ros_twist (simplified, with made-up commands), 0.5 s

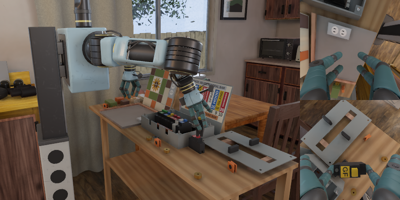R 439 -277 142, 34 -30 -89, -66 -75 0, 112, tips 19 -92 115, 19 92 115, -19 44 133, -19 -45 132. L 325 254 146, 0 0 -100, -93 -37 0, 35, tips 19 25 131, 19 -26 131, -19 -25 131, -19 25 131. Base. Camera -147 -1078 497, 39 88 -26, 91 -41 -2

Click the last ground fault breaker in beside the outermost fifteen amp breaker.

right_twist: {linear: {x: 0.022, y: 0.133, z: -0.008}, angular: {x: 0.01, y: 0.00, z: 1.88}}
right_gripper: {position: 0.112}
right_thumb: {thumb_x: 0.000, thumb_y: 0.000, thumb_z: 0.000}
right_index: {index_x: 0.000, index_y: 0.000, index_z: 0.000}
right_middle: {middle_x: 0.000, middle_y: 0.000, middle_z: 0.000}
right_ring: {ring_x: 0.000, ring_y: 0.000, ring_z: 0.000}
left_twist: {linear: {x: 0.000, y: 0.000, z: 0.000}, angular: {x: 0.00, y: 0.00, z: 0.00}}
left_gripper: {position: 0.035}
left_thumb: {thumb_x: 0.000, thumb_y: 0.000, thumb_z: 0.000}
left_index: {index_x: 0.000, index_y: 0.000, index_z: 0.000}
left_middle: {middle_x: 0.000, middle_y: 0.000, middle_z: 0.000}
left_ring: {ring_x: 0.000, ring_y: 0.000, ring_z: 0.000}
cmd_vel: {linear: {x: 0.000, y: 0.000}, angular: {z: 0.000}}
